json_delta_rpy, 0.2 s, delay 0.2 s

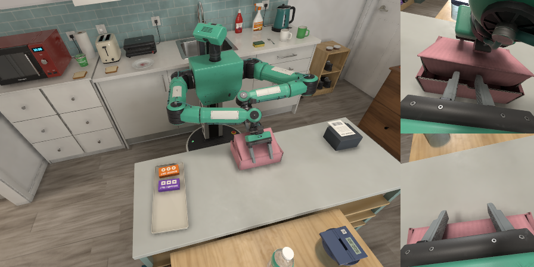R 748 27 74, 69 0 -73, -1 -100 -1, 76. L 593 48 89, 88 -3 -48, -2 -100 1, 30. Base. Camera 1289 -340 842, -72 11 -69, 23 97 -8

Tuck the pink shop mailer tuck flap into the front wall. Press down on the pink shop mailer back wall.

{"right": {"position": {"x": -0.6, "y": 0.1, "z": 0.6}, "rotation": {"roll": 0.0, "pitch": -5.6, "yaw": 0.3}}, "left": {"position": {"x": -3.5, "y": 42.3, "z": 1.8}, "rotation": {"roll": 6.9, "pitch": -0.9, "yaw": -3.1}}}
